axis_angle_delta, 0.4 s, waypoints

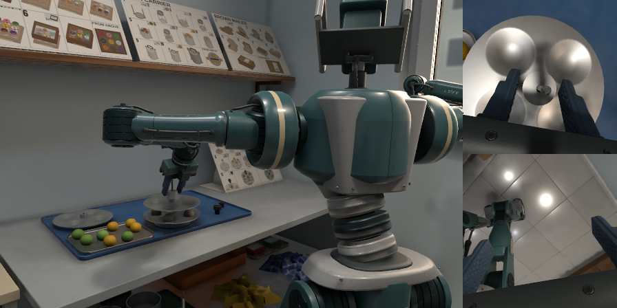R 269 -382 271, 0 0 -100, 0 -100 0, 110. L 438 394 118, 46 19 -87, 40 -92 1, 45. Base. Camera -722 510 419, 95 -26 -15, -26 -97 2

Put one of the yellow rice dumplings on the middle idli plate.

left position: -2.7 0.0 4.3; rotation: -0.28 0.96 0.01 0.3
base: 0.0 0.0 0.0
